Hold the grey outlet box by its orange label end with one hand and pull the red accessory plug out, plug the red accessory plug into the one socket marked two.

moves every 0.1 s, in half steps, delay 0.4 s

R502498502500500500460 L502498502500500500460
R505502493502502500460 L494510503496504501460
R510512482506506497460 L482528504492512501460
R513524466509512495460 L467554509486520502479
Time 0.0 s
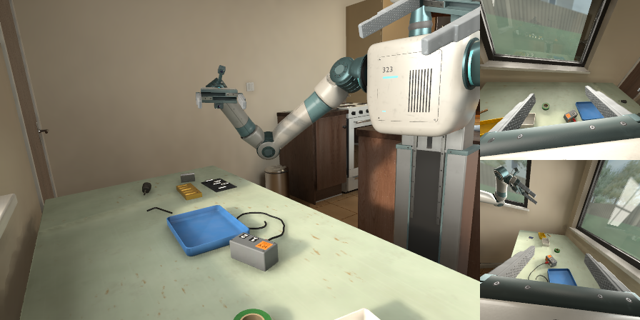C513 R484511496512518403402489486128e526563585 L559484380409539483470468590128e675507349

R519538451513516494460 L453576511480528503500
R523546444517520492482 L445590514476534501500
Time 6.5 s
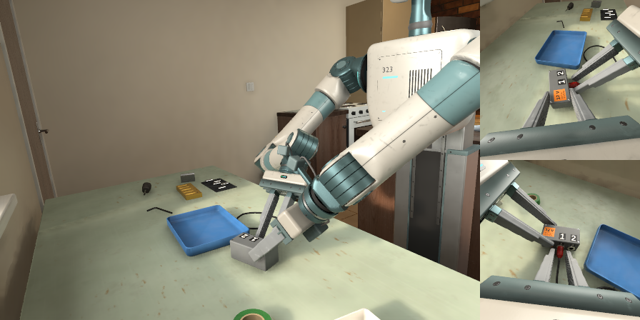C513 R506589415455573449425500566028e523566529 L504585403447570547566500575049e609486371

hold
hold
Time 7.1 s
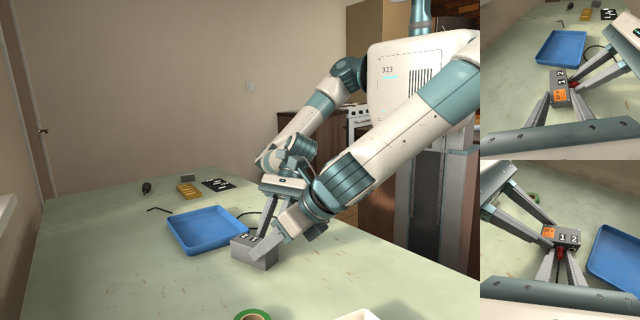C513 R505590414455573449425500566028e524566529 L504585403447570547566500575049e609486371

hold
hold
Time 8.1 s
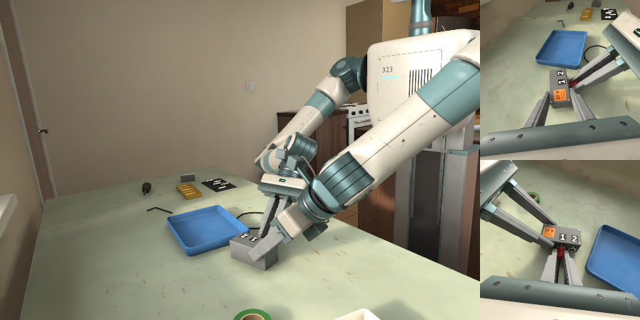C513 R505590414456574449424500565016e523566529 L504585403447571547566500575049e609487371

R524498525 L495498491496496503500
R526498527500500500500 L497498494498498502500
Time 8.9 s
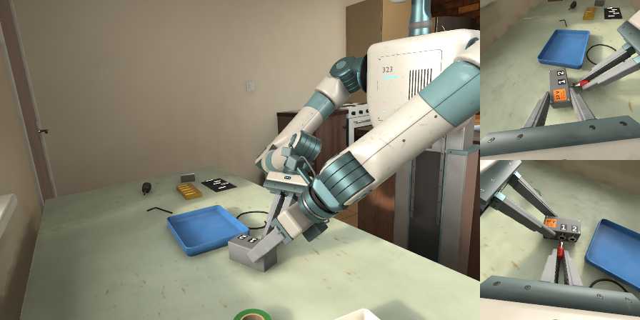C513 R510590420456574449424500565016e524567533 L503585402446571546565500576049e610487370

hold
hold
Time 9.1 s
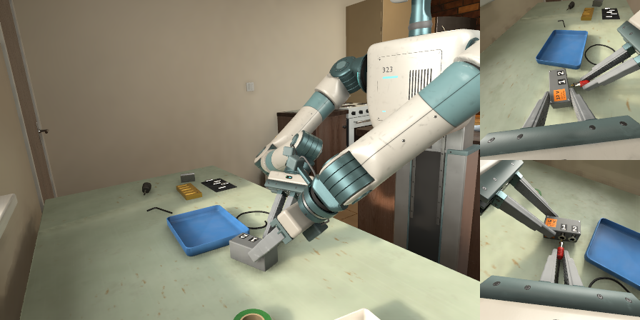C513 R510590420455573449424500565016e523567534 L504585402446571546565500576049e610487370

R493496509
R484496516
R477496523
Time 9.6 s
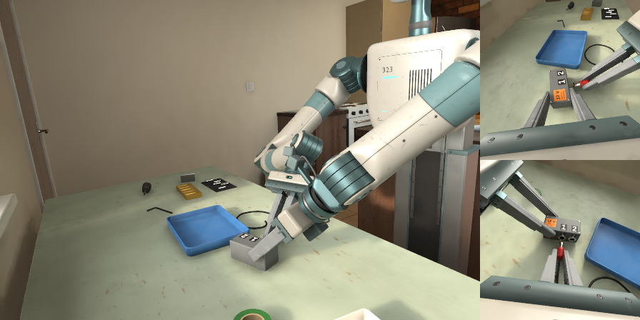C513 R510590420455573449424500565016e523567534 L504585403446571546566500576049e610487370

R479498507
R486498498
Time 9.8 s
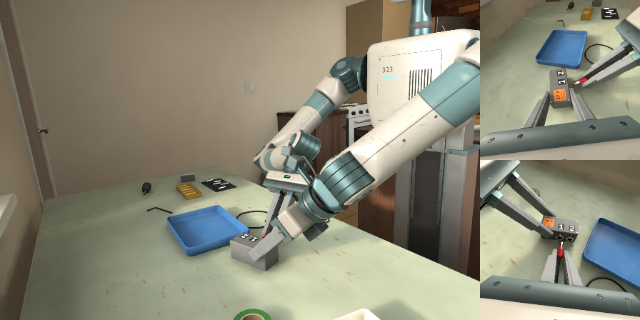C513 R508590422455573449424500565016e522566536 L504585403446571546566500575049e610487370

R489498493
hold
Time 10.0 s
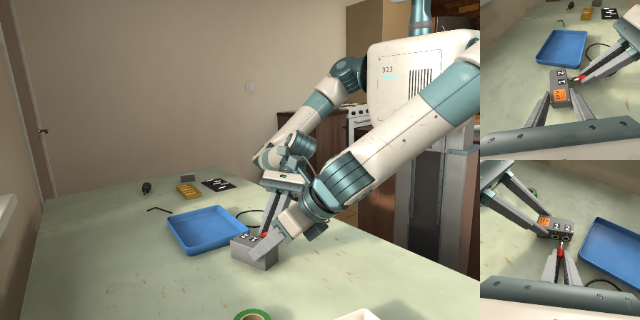C513 R505590424455573449424500565016e521566538 L504585403446571546566500575049e610487370

hold
hold
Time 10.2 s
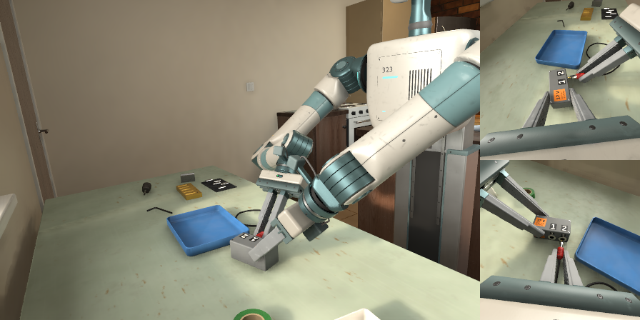C513 R504590424455573449424500565016e521565539 L504585403446571546566500575049e610487370

hold
R499498496 L502498502500502500500
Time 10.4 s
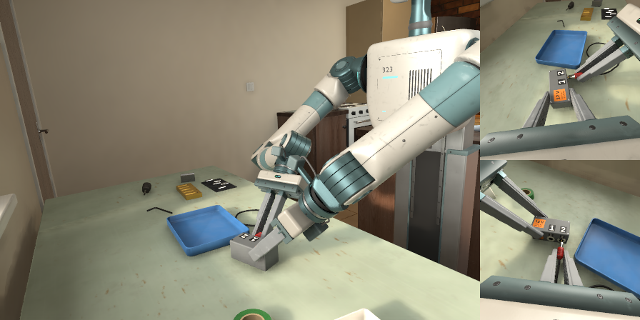C513 R503590423455573449424500565016e521565538 L504585403446571546566500575049e610487370

R499498492 L503498504
R495498491 L505498505502504498500
R495498491498500500500 L507498507502504498500
R493498491 L507498509504506497500e496520501
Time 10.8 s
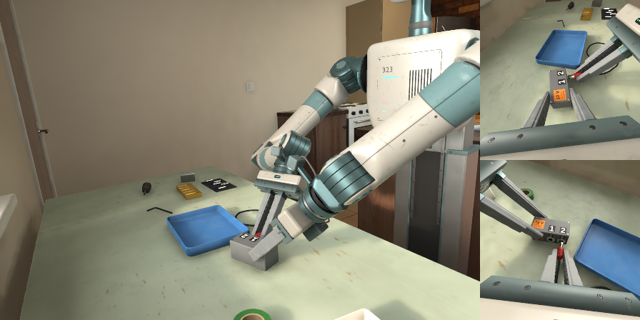C513 R503590423455573449424500565016e521565538 L504585403446571546566500575049e610487370

R493498491 L510498513504508497500e502522498
R492496489498500502500 L510498513504510497500e500526498
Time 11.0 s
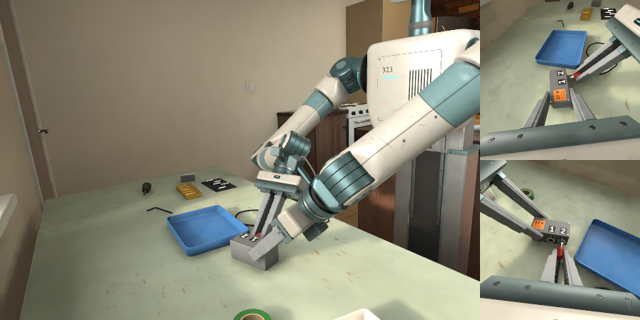C513 R503590422455573449424500565016e521565537 L504585403447571547566500575049e610487370

R490496489 L512498514504510497500e500524498
R488496486 L512498516505510495500
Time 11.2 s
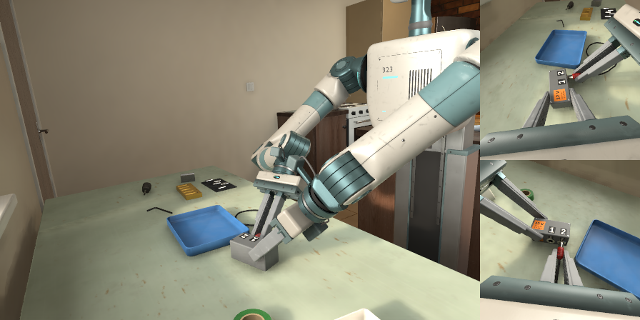C513 R503590422456573449424500565016e521565537 L504585402447571547566500575049e610488370

R484496484496498503500 L513500518505512495500
R483496482
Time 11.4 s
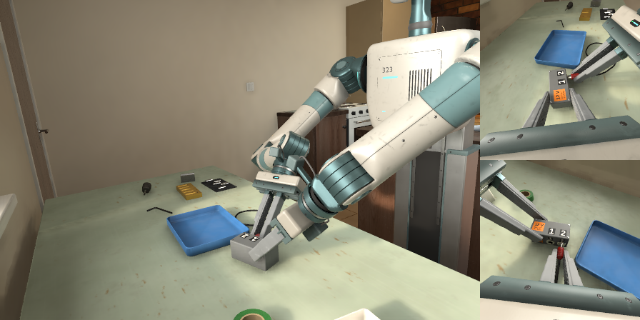C513 R502590421455573448424500565016e521565536 L504585403448571547567500574049e610489370

R481496482 L513500522
R486496484 L513500520504512497500
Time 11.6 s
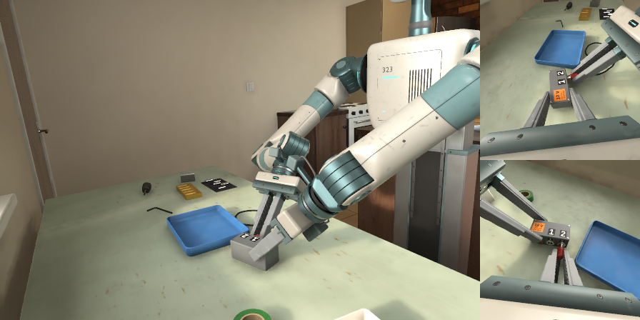C513 R502590421455573449425500566016e521564536 L504585402448571548567499574050e611489369

L513500518504510497500
R495496495 L508500515502506498500
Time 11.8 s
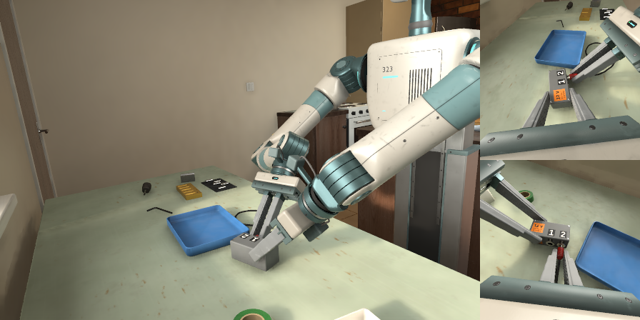C513 R501590420455573448424500565016e521564535 L504585402448571548567499575050e611489369

R498496498498500500500 L503500510500502500500
R500498502500500500500 L499500504500498500500
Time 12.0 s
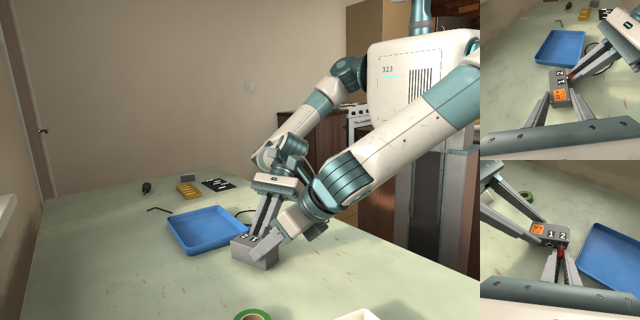C513 R500590419455573448424500565016e521564535 L504585402448571548567499574050e611490369

R503498506502500498500 L494500499498494502500
R505498505
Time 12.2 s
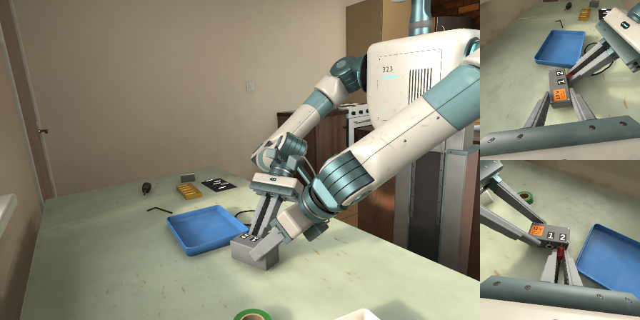C513 R500590419456573448424500565016e521564535 L505585402448571548567499574050e611489369

hold
R505498503500500500500
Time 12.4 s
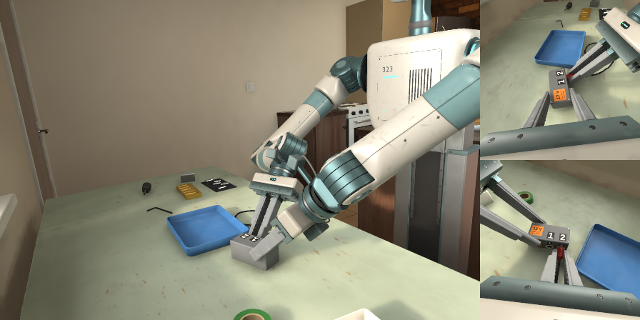C513 R500590419456573448424500565016e520564535 L505585403448571547567499575050e611489369

L497498496
hold
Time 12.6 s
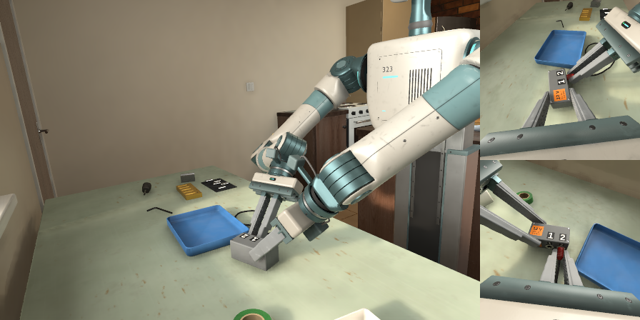C513 R500590419456574449424500565016e520564535 L504585403447571547566499575050e611489369

hold
R502498502 L502498502500500500500
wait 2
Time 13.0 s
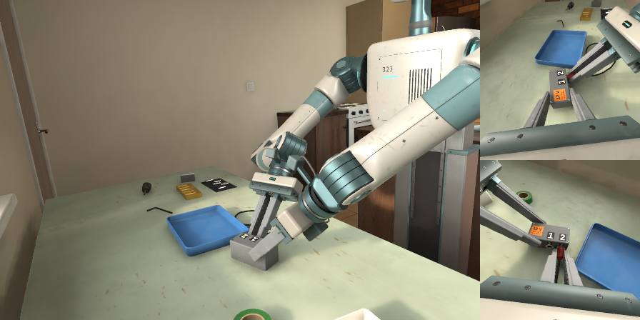C513 R500590419456574449424500565016e520564535 L504585403447571547566499575049e611489369

hold
R500498502500500500520 L502498502500500500522
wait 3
R505494503 L502494498
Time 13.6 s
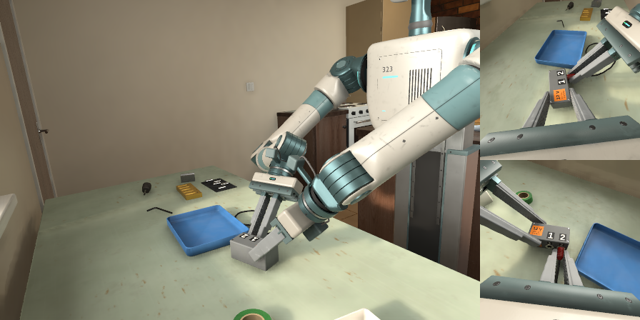C513 R500590419456574449424500565016e520564535 L504585403447571547566499575049e611489369

R512484511 L507486489498498502500
R523470521 L517470479
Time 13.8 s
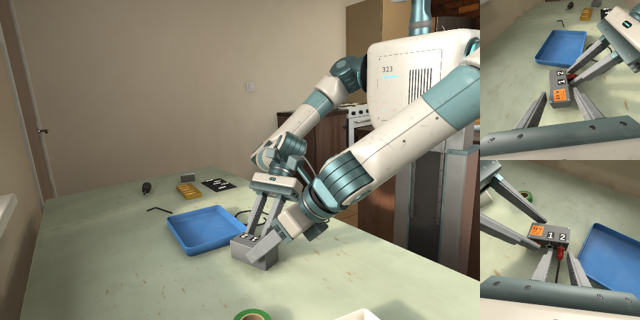C513 R500590419456574449424500565036e520564535 L504585403447571547566499575071e611489369

R533450536 L534452469
R541434545 L547434461498498500500
R546424552 L556428456
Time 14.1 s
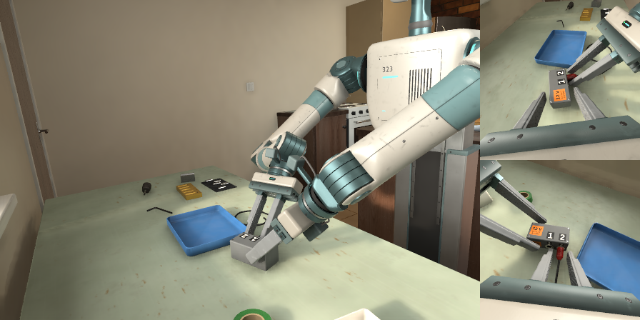C513 R500589420456574449424500565036e520563535 L504585402447571547566500575071e611489369

R545426550 L556428456500500500500
R541432547e481476507 L551436461e557468474
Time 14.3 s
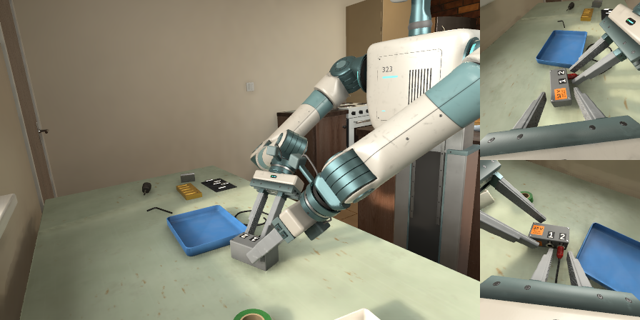C513 R502587421456574449424500565036e520563536 L506583401446571546565500576071e614486367

R532448538e477470505 L540448470e546480479
R519468524 L524468483
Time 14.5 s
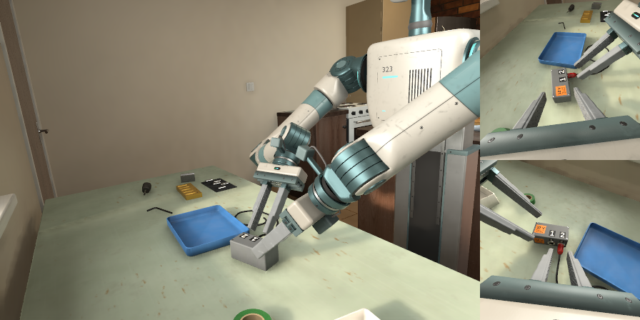C513 R506581425456574449424500565036e518562538 L510577397446571545565501576071e620480364

hold
hold
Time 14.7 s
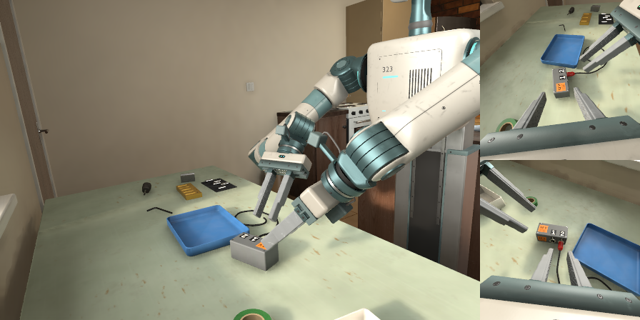C513 R509575430456573448424500565036e517560538 L515571393445571545564501576071e625477362

R500496502
hold
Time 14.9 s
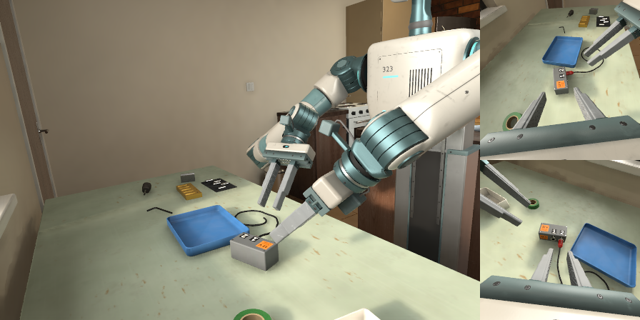C513 R512570433456573449424500565036e515558539 L518566390445570545565501576071e629475360

L502496502
hold
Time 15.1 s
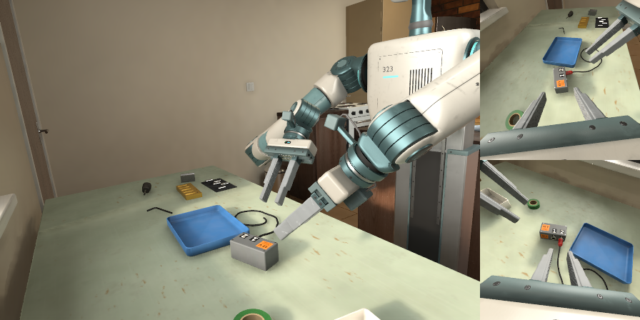C513 R513570433456574449424500565036e515557539 L519566390446571546565501576071e629475360

hold
hold
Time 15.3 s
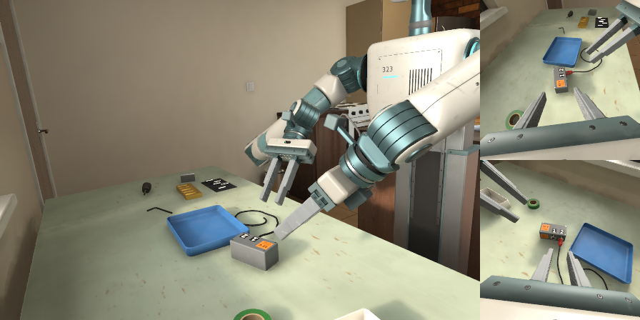C513 R512570433456574449424500565036e515557539 L518566390446571546565500576071e629475360

hold
hold
